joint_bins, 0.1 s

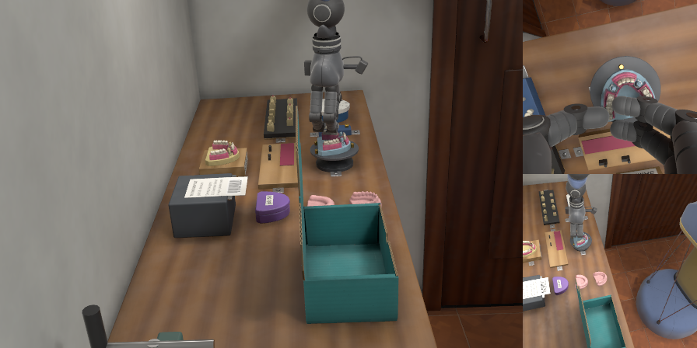R joints 118 55 -124 122 -73 7 91, 634 -347 80, 1 0 -100, 45 89 0, 2, tips 0 -12 158, 15 12 160, -15 12 159. Torso joints 630. Base. Camera 960 954 634, -11 -89 -44, -98 16 -8

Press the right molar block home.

128 128 128 128 128 128 128 0 128 128 128 128 128 128 128 128 128 128 128 128 128
